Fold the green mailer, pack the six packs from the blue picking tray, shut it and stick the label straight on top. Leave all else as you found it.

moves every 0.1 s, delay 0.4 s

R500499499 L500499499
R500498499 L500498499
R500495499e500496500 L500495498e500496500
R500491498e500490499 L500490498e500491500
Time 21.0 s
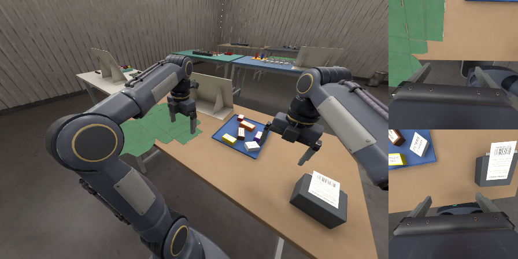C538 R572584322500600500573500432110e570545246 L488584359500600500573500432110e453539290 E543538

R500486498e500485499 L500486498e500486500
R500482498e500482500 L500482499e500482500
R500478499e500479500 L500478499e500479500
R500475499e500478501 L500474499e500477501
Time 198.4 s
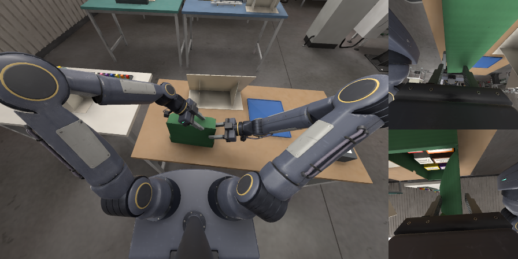C560 R521649331411542515485502401064e596554296 L511632331566574491515499599047e425541295 E500560

R514513472500500500460 L501502497
R505523474500500500460 L501502500
R499531482499500500460 L502503503
R496537488499499500460 L502504506
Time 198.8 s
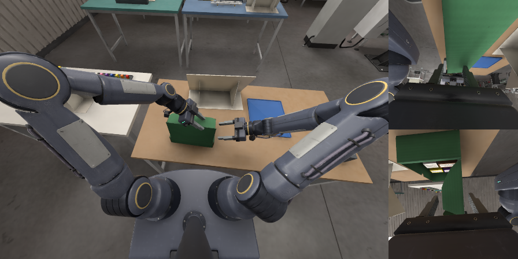C560 R533649331411542515484502401074e598553292 L511632332566574491515499599047e425541295 E500560

R494538491499499500460e518539520 L502504506
R485542495499500500466 L502504506
R477543499 L502504506
R474536506 L502505506
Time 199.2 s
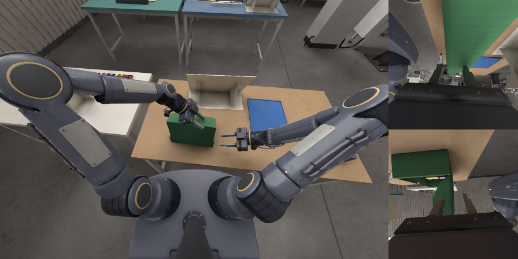C560 R535659322411542515484501401036e603559294 L511633333566574491515499599047e426542296 E500560

R479525510 L503506507
R487512508 L503508511
L504512518499500502504
L505519526495500507500
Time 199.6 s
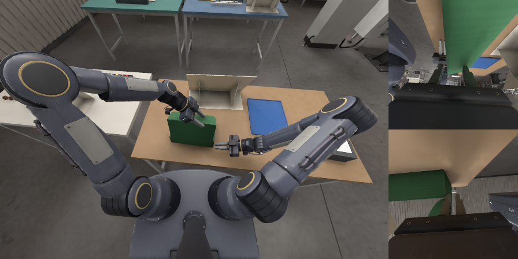C560 R528677320410542514485500401003e610577303 L511634337566574490515499599047e427543299 E500560

L506525531490501511505
L505527530488501512500
L504527525487501512500
L503525518488501510500
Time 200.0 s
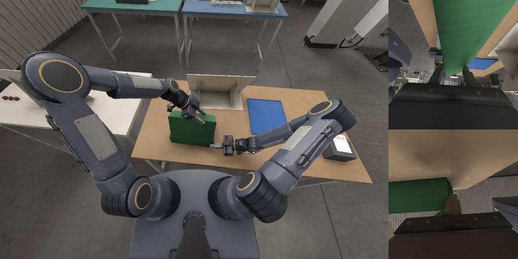C560 R524681323410542514485500401000e609586309 L513637344565575490515501599048e429546304 E500560

L502523512490502509500
L501516505
L500507500
L499502497
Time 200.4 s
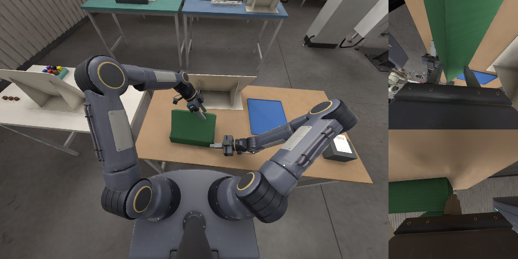C560 R524681323410542514485500401000e609586308 L515647355552582476515520597052e442555316 E500560

hold
L499503497499500501497
L499510499496500503496
L499518501493500505510
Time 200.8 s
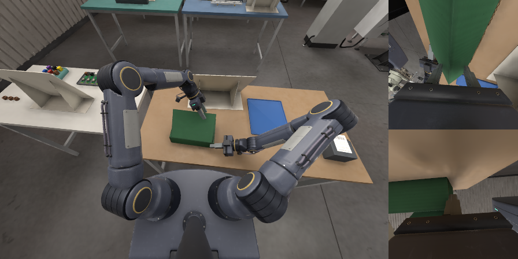C560 R524681323410542514485500401000e609586308 L515652359547583469515527595052e449562322 E500560

L499523502491501504503
L500523503490501503504
L500521503491500502500
L500518502492500502493
L499516499493500501500
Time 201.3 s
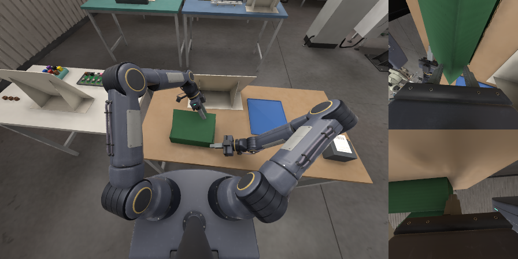C560 R524681323410542514485500401000e609586308 L515655360544583466513531594049e451565324 E500560

L498514498495500501503
L498512497497500500500
L499510497
L501507499504501499500
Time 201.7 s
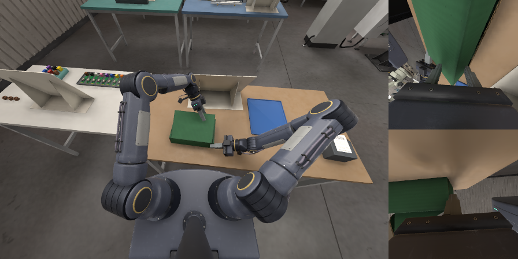C560 R524681323410542514485500401000e609586308 L516663362541580456513542590056e456576330 E500560

L503504502511501499500
L503502503518500497500
R499500500 L502502503522500497500e486475489
L500502503523500496500
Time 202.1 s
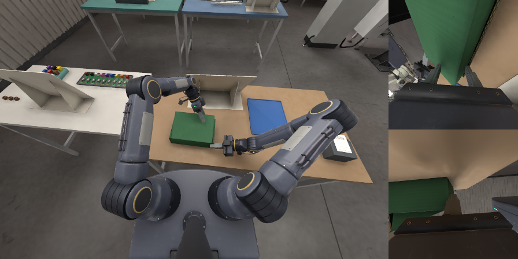C560 R524681323410542514485500401000e609586308 L515668363541578453512546588059e457581332 E500560

L500503503522500497500
L499504503519500497500
L500505503517500498500
L499505503512500498500
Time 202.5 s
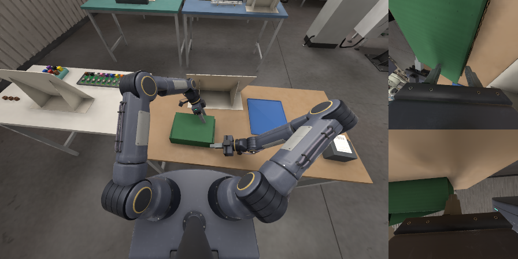C560 R524681323410542514485500401000e609586308 L517669364543585471514525596059e454573329 E500560

L499505502508500499500
L499504501505500499500
L500503500
L500502499
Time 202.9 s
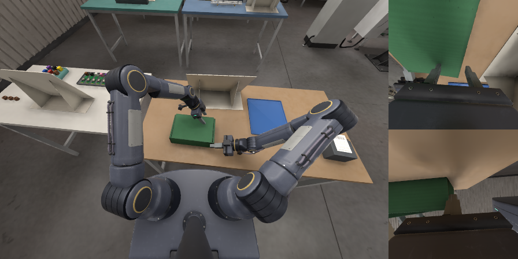C560 R524681323410542514485500401000e609586308 L517671366547588495515497599059e450566326 E500560

hold
hold
hold
R510486495500500500510 L494481499
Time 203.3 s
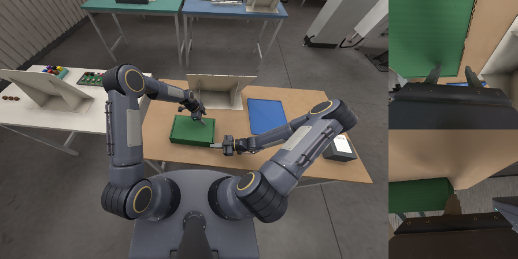C560 R524681323410542514485500401000e609586308 L517673366548588502514489598059e449566325 E500560

R519471491500499500511 L489461499
R515457492502496497500 L491441499
R503451496504492495511 L497434497500501501497
R494449499508485491500 L495429493502508503500
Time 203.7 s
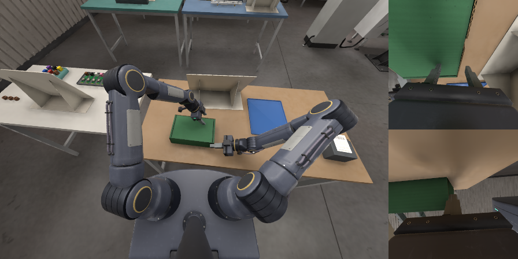C560 R524681323410542514485500401000e609586308 L517673366548588502515490598059e449566325 E500560

R492452499511480487505 L486434486503516505500
R497457498513477485500 L465454475505522506500
R505460497514475485505 L447472466505524508500
R516463495514474484500 L435482461506526509500
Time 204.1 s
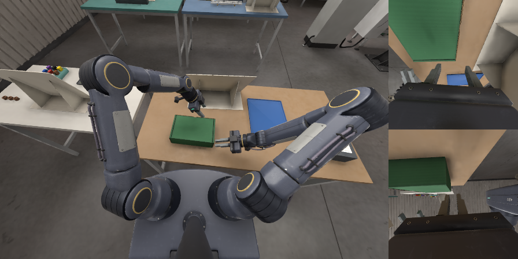C560 R529663321412546509492505400016e604566300 L514649366547588502516489598058e446554316 E500560

R525467492514474483505 L433484460506527508500
R534471491514474483500 L433485460506527508497
R539474490514473483505 L433485460506527509500
R542475490514473483500 L432486461505527509500
